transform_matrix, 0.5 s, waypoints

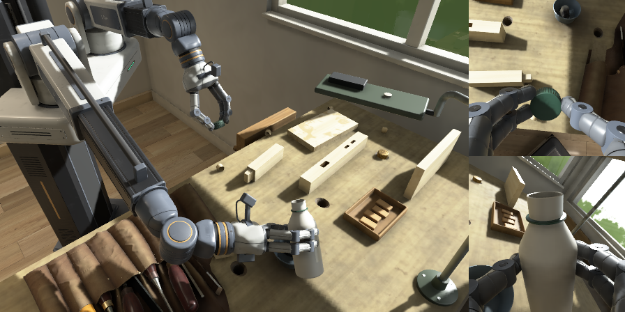R 704 -568 131, 94 27 -19, 33 -73 59, 46, tips 0 -30 145, 12 33 147, -12 33 146. L 504 -276 194, 39 -38 -84, -67 -75 3, 26, tips 0 23 146, 12 -19 147, -12 -21 147. Camera 599 -995 680, -5 77 -64, 100 7 0
right matrix: -0.023 0.331 0.944 0.704 0.623 -0.734 0.272 -0.568 0.782 0.594 -0.189 0.131; gripper: 0.046; thumb: 0.000 -0.030 0.145; index: 0.012 0.033 0.147; middle: -0.012 0.033 0.146
left matrix: 0.638 -0.665 0.387 0.504 -0.547 -0.746 -0.379 -0.276 0.541 0.030 -0.840 0.194; gripper: 0.026; thumb: 0.000 0.023 0.146; index: 0.012 -0.019 0.147; middle: -0.012 -0.021 0.147

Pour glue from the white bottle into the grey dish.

right matrix: -0.140 0.286 0.948 0.716 0.854 -0.450 0.262 -0.586 0.501 0.846 -0.181 0.102; gripper: 0.032; thumb: 0.000 0.002 0.131; index: 0.012 0.004 0.138; middle: -0.012 0.004 0.137
left matrix: 0.842 -0.372 0.392 0.504 -0.220 -0.899 -0.379 -0.276 0.493 0.233 -0.839 0.194; gripper: 0.011; thumb: 0.000 0.016 0.144; index: 0.012 -0.016 0.146; middle: -0.012 -0.015 0.146
